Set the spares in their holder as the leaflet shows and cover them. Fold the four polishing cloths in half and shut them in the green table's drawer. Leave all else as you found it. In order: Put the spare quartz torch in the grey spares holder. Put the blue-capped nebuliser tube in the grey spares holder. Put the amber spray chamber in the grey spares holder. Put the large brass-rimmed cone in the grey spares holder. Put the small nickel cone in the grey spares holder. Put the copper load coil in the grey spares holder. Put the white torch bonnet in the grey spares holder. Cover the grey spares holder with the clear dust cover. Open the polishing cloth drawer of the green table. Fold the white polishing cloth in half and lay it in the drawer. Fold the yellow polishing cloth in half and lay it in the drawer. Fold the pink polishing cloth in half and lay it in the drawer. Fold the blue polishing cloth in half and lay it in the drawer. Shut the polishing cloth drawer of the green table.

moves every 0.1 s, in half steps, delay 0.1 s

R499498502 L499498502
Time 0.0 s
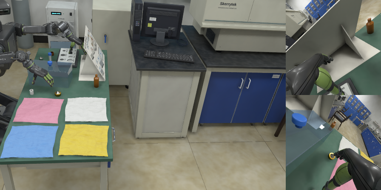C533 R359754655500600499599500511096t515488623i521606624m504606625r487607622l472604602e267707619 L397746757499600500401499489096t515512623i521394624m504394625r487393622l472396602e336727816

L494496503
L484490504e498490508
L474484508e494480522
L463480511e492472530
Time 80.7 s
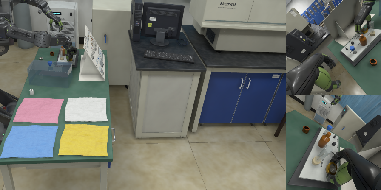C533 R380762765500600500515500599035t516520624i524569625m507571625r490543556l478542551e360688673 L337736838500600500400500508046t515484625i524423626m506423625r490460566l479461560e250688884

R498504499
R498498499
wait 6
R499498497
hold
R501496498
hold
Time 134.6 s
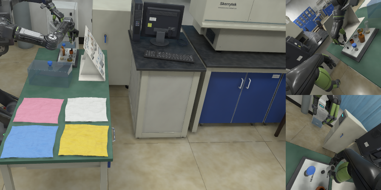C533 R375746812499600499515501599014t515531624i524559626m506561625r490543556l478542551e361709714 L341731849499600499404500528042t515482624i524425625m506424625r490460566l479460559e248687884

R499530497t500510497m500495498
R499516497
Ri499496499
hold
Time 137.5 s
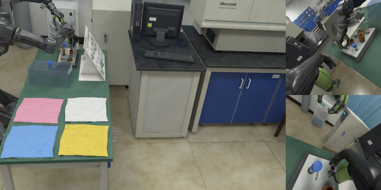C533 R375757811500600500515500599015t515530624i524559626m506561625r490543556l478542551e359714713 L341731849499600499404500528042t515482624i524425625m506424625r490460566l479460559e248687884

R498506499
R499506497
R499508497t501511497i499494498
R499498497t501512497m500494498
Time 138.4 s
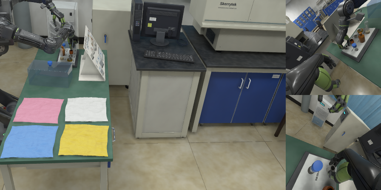C533 R375758811500600500515500599014t515530624i524559625m506561625r490543556l478542551e359715713 L341731849499600499404500528042t515482624i524425625m506424625r490460566l479460559e248687884

Rt501507499i499497499m500497499
Rt500501500i500499500m500499500
Rt500498500i500502500m500502500
Rt500496500i500504500m500504500
Rt500491500i501512500m500510500r500499502l500499501
Rt500493500i500511500m500510500l500499504
Rt500497500m500506500r500498506l500499503
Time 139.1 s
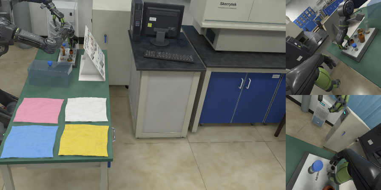C533 R375758811500600500516500599030t515523625i525567626m506568626r490542557l478541552e359715713 L341731849499600499404500528042t515482624i524425625m506424625r490460566l479460559e248687884

Ri499502500r500499504l501499505
Rl500500503
Rr500500502l500500503
Rt500501500r500500502
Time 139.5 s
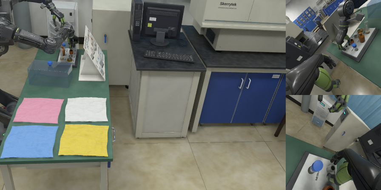C533 R375758811500600500516500599035t515522625i524571626m506572625r490541562l478540557e359715713 L341731849499600499404500528042t515482624i524425625m506424625r490460566l479460559e248687884

Rr500500502
Rr500500502l501500501
Rr500500502
hold
R499492497r500499501l500499501
R499480497
R498464499
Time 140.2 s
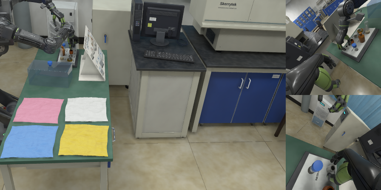C533 R375758811500600500515500599034t515522625i524571626m506572625r490541566l479540559e359715713 L341731849499600499404500528042t515482624i524425625m506424625r490460566l479460559e248687884

R498450499
R499436497t500499500
R500424493
R499424481t500497500i500502500m500502500
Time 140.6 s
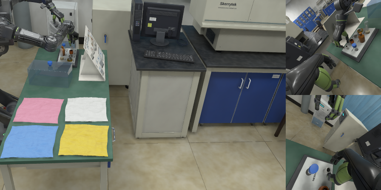C533 R375748811500600500516500599034t515522625i524571626m506572625r490540566l478539559e361711713 L341731849499600499404500528042t515482624i524425625m506424625r490460566l479460559e248687884

R497436457500498500500
R496448435500496500500t500497500i500503500m500503500
R495460425502496501500
R494468423500496500500t500497500i500503500m500503500e504484430
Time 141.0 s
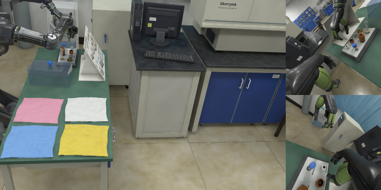C533 R374734803500600500514500599039t515520625i524574626m506574626r490540566l478539559e363705706 L341731849499600499404500528042t515482624i524425625m506424625r490460566l479460559e248687884

R494472423500494500500
R495472421499494502500t500498500i500503500m500502500
R494474420499492502500
R494476420500492500500t500498500i500502500m500502500
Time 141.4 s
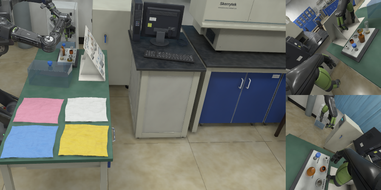C533 R373728786500600500510500599045t515517625i524577626m506577626r490540566l478539559e363702690 L341731849500600499404500528042t515482624i524425625m506424625r490460566l479460559e247687884

R494478420500492500500
R494478420499490502500t500498500i500501500
R494480420499490502500i500501500
R494482420500490500500t500498500i500502500m500501500
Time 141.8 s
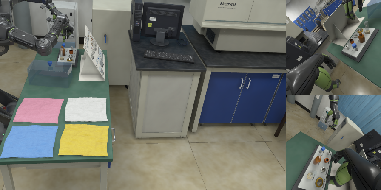C533 R372723769500600500504500600048t515515625i524579626m506579626r490540566l478539559e359701675 L341731849500600499404500528042t515482624i524425625m506424625r490460566l479460559e247687884

R493482417500488500500
R491484416499488502500t500498500i500502500m500502500
R492486419499488502500
R492488419500488500500t500498500m500502500
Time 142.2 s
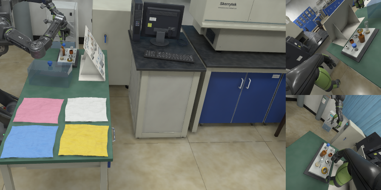C533 R370720751500600500495500600052t515513625i524581626m506580626r490540566l478539559e353700661 L341731849499600499404500528042t515482624i524425625m506424625r490460566l479460559e247687884

R490492418500488500500i500501500
R487494419500488500500
R487496419499488502500
R487498419499488502500e448478446
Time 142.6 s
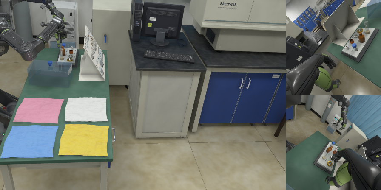C533 R369718736501600501487499599055t515512625i524582626m506582626r490540566l478539559e343697648 L341731849499600499404500528042t515482624i524425625m506424625r490460566l479460559e248687884

R487498419500488500500
R485498419500488500500
R483500418500488500500
R483498418500488500500
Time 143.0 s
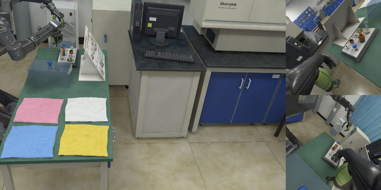C533 R365718716500600501477499597055t515511625i524582626m506582626r490540566l478539559e331692637 L341731849499600499404500528042t515482624i524425625m506424625r490460566l479460559e248687884

R482498420498488499500
R482506432497488501500
R488522453499488502500
R494532475500492500500
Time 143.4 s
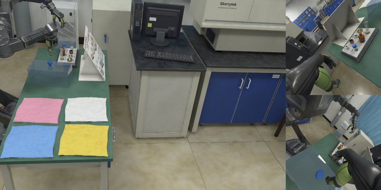C533 R362719699500600501468500595055t515511625i524582626m506582626r490540566l478539559e319685629 L341731849499600499404500528042t515482624i524425625m506424625r490460566l479460559e248687884

R498532492498496499500
R498524499
hold
hold
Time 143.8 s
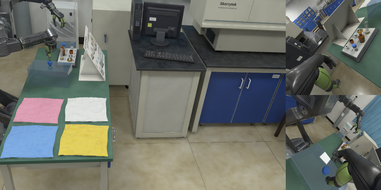C533 R361726696500600500464500593055t515511625i524582626m506582626r490540566l478539559e316684628 L341731849499600499404500528042t515482624i524425625m506424625r490460566l479460559e248687884

hold
hold
hold
R498498503
hold
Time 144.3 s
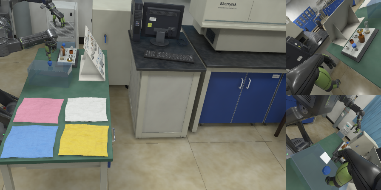C533 R361726696500600500464500593055t515511625i524582626m506582626r490540566l478539559e316684628 L341731849499600499404500528042t515482624i524425625m506424625r490460566l479460559e248687884

hold
hold
R497506501
R498514499
R498522499
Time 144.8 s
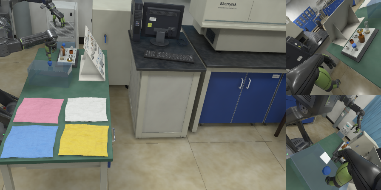C533 R361727696500600500464500593055t515511625i524582626m506582626r490540566l478539559e316684628 L341731849499600499404500528042t515482624i524425625m506424625r490460566l479460559e248687884

R498528499
R498530499
R498528499
R497524501
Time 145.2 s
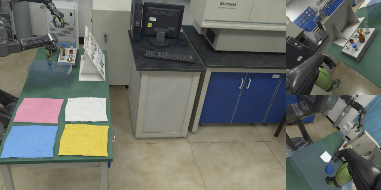C533 R361733696500600500464500593055t515511625i524582626m506582626r490540566l478539559e316684628 L341731849499600499404500528042t515482624i524425625m506424625r490460566l479460559e248687884

R497518501
hold
hold
hold
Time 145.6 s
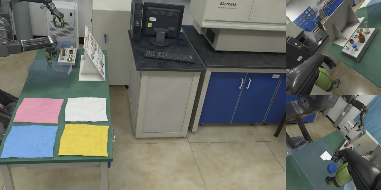C533 R361736696500600500464500593055t515511625i524582626m506582626r490540566l478539559e316685628 L341731849499600499404500528042t515482624i524425625m506424625r490460566l479460559e248687884

R498500499
R499500497t500505500i500495500m500495500
R499500497
Rt500505500i500495500m500494500
Rt500504500i500494500m500494500
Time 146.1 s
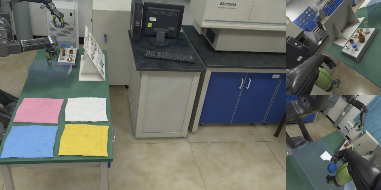C533 R361737696500600500464500593047t515515625i524577626m506577626r490540566l478539559e316685628 L341731849499600499404500528042t515482624i524425625m506424625r490460566l479460559e248687884

Rt500504500i500494500m500494500
Rt500504500i500494500m500494500
Rt500505500i500494500m500494500
Rt500505500i500494500m500494500
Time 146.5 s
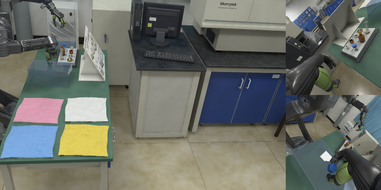C533 R361737696500600500464500593035t515520625i524570626m506570626r490540566l478539559e316685628 L341731849499600499404500528042t515482624i524425625m506424625r490460566l479460559e248687884

Rt500506500i500494500m500494500
R498498499t500506500i500494500m500499500
Rt500503500i500499500m500500499
Rt501515496i499492497m500491496r500500499l500500499
Rt502525491i498486495m499485494r500500497l501500497
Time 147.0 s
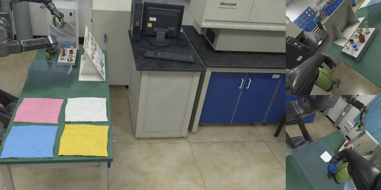C533 R361737696500600500464500593026t515525625i524566626m506568626r490540566l478539559e316684628 L341731849499600499404500528042t515482624i524425625m506424625r490460566l479460559e248687884

Rt503527490i497485495m499484494
Rt502527490i497484495m499484494r500500497l501501497
Rt502525491i497486495m500485494r500500497
Rr500500497l500500498
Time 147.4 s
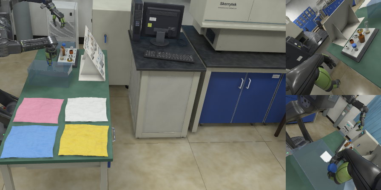C533 R361737696500600500464500593023t515527624i524564625m505566625r490540562l479540556e316684628 L341731849499600499404500528042t515482624i524425625m506424625r490460566l479460559e248687884

Rt502526491r500500497l500500498
hold
Rm500486495r500501497l500501498
hold
R497496501
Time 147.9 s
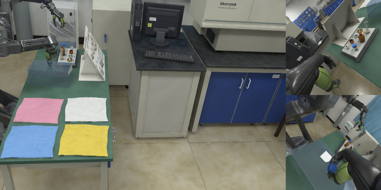C533 R361737696500600500464500593023t515527624i523564625m506566625r490540559l479540553e316684628 L341731849499600499404500528042t515482624i524425625m506424625r490460566l479460559e248687884

R497488501m499486494r499501499l500501499
R499476502
R499462502t503530489i498485495m499484493r500501499l500501499
R499452502t503533486i498483494m499483492r500501499
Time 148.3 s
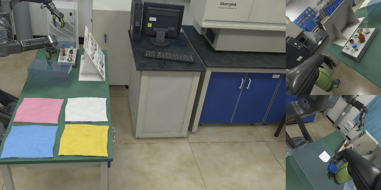C533 R361735696500600500464500593023t515527624i523564625m506566626r490541557l478541552e316684628 L341731849499600499404500528042t515482624i524425625m506424625r490460566l479460559e248687884

R497446501t504536484i498481493m499481491r500502499
R499448502m500481491
R499458502
R497470501i496482493
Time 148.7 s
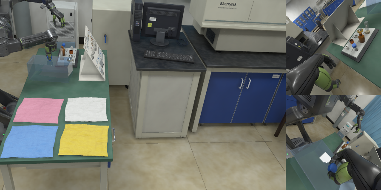C533 R361725696500600500464500593021t515528624i525563625m505566626r490543556l478542551e316684628 L341731849499600499404500528042t515482624i524425625m506424625r490460566l479460559e248687884

R498480499
hold
hold
hold
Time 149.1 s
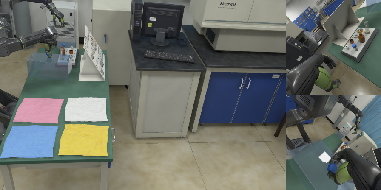C533 R362722695500600500464500593022t515527624i525563625m506566626r490543556l478542551e317684628 L341731849499600499404500528042t515482624i524425625m506424625r490460566l479460559e248687884

hold
hold
R496496502
hold
